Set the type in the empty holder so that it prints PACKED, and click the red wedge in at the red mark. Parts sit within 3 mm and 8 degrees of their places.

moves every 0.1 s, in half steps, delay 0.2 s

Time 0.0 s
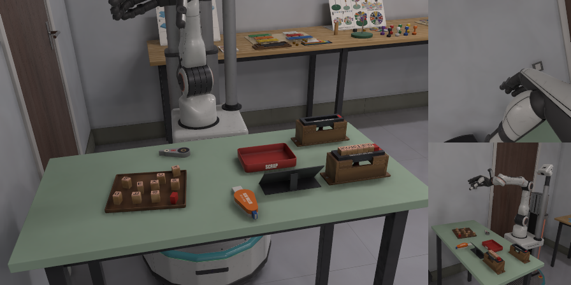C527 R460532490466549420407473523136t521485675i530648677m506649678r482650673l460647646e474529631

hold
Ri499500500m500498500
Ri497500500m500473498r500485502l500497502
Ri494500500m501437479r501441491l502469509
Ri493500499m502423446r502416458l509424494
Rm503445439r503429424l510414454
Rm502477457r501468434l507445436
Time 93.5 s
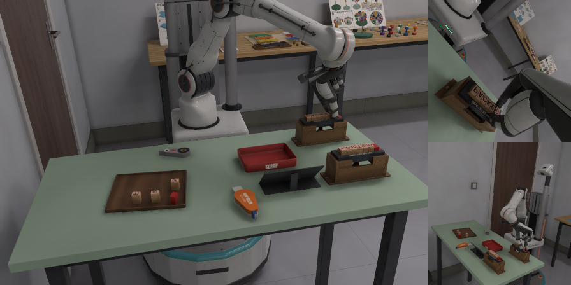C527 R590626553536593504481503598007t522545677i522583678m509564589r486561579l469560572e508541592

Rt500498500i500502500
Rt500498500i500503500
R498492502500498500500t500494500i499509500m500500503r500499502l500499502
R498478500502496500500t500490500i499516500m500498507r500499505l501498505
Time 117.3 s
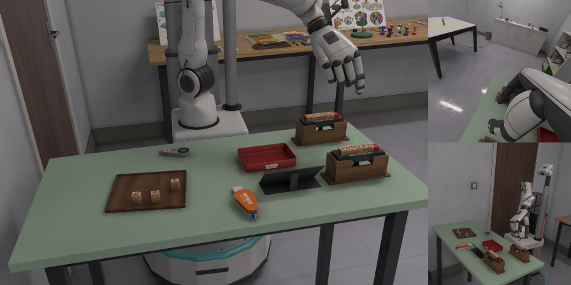C527 R601600539536593507518500402025t521534676i521599678m509562605r486557594l470556584e480529622

done
